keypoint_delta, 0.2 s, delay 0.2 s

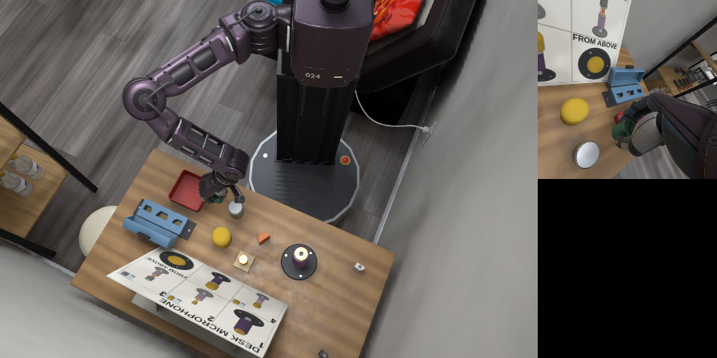R -164 1161 395, 16 99 2, -98 16 -13, 18, tips 12 24 104, 21 55 105, 5 55 105, -9 36 47, -18 35 42. Base. Camera 2092, -1 93 36, 100 2 0

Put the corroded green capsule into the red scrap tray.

R429522561448509479481497510t503524490i498487495m500488494r500500500l500500500 B500500500
